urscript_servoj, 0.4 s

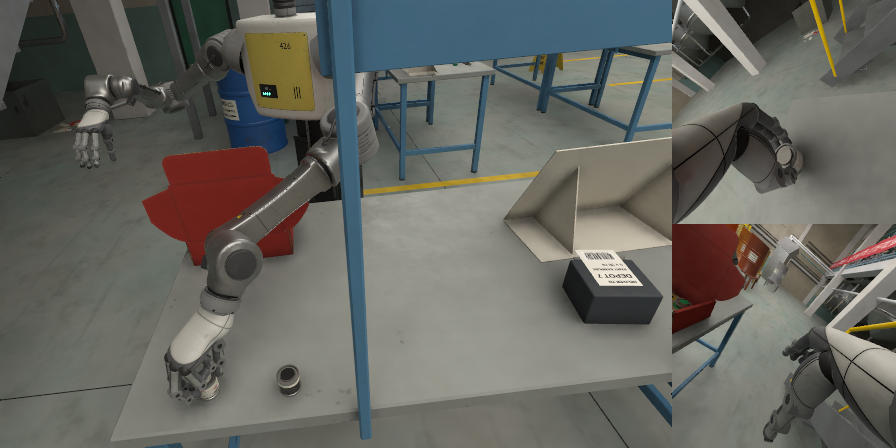R joints -9 62 15 135 70 -60 3, 497 -404 1002, 23 13 -97, 84 48 26, 104, tips 9 -10 133, 25 110 136, 6 112 135, -12 113 132. L joints 66 38 -78 51 72 -35 22, 862 286 835, 0 0 -100, -98 22 0, 32, tips 14 -26 134, 26 -74 135, 7 -74 135, -11 -45 61. Torso joints 740. Base. Camera 1114 727 1409, -73 -43 -54, -46 88 -8
servoj([-0.1637, 1.0799, 0.2565, 2.3527, 1.2142, -1.0465, 0.0559]) # right
rq_move(0) # right
set_thumb([0.009, -0.010, 0.133]) # right
set_index([0.025, 0.110, 0.136]) # right
set_middle([0.006, 0.112, 0.135]) # right
set_ring([-0.012, 0.113, 0.132]) # right
servoj([1.1584, 0.6621, -1.3576, 0.8942, 1.2623, -0.6156, 0.3892]) # left
rq_move(175) # left
set_thumb([0.014, -0.026, 0.134]) # left
set_index([0.026, -0.074, 0.135]) # left
set_middle([0.007, -0.074, 0.135]) # left
set_ring([-0.011, -0.045, 0.061]) # left
set_torso([0.740])
set_base([0.000, 0.000, 0.0000])

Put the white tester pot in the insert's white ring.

servoj([-0.1646, 1.0812, 0.2597, 2.3543, 1.2163, -1.0473, 0.0569]) # right
set_index([0.025, 0.112, 0.135]) # right
servoj([1.2142, 0.7565, -1.3674, 1.0603, 1.2638, -0.6733, 0.4478]) # left
rq_move(211) # left
set_thumb([0.014, -0.044, 0.130]) # left
set_index([0.024, -0.065, 0.133]) # left
set_middle([0.006, -0.065, 0.132]) # left
set_ring([-0.011, -0.047, 0.060]) # left
set_torso([0.739])
set_base([0.000, 0.000, 0.0001])
